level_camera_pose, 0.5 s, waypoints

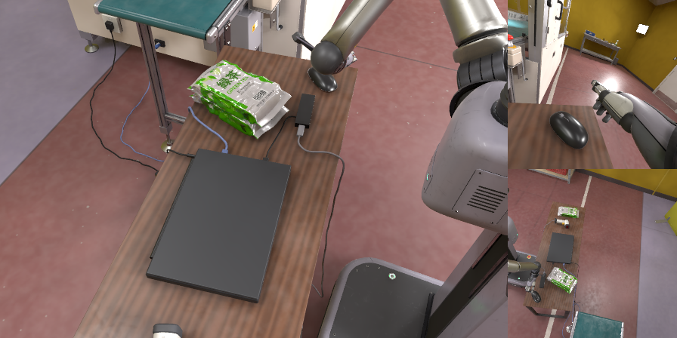R 186 770 939, -21 87 44, 80 -10 60, 0, tips 54 80 67, 19 68 88, 4 71 93, -12 66 89. Camera 858, 0 79 62, 100 0 0
R547693485479587544580490560000t500500500i500500500m500500500r500500500

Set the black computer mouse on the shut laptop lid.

R549697492483589543588495547000i500499501
